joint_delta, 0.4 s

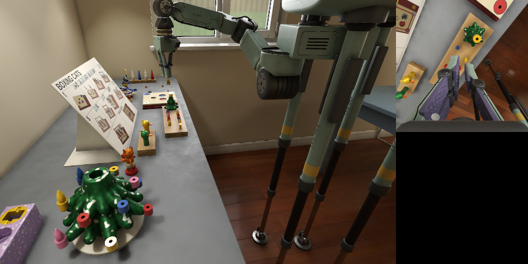R joints 79 111 -73 102 -65 101 -110, 644 -179 206, 0 1 -100, -67 -74 -1, 8. Torso joints 608. Base. Camera 432 728 422, 7 -87 -48, -100 -9 1

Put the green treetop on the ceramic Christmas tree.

R527440470507429492339526
